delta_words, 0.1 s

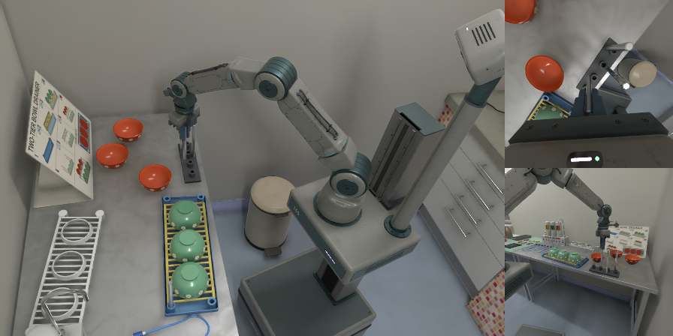R -125 1068 1148, 0 100 0, 61 0 80, 11. Base. Camera 2047, 8 72 69, 99 -11 0

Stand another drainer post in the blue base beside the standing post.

R right 16 up 17 near 40 ccw 3 close 11 B500500500
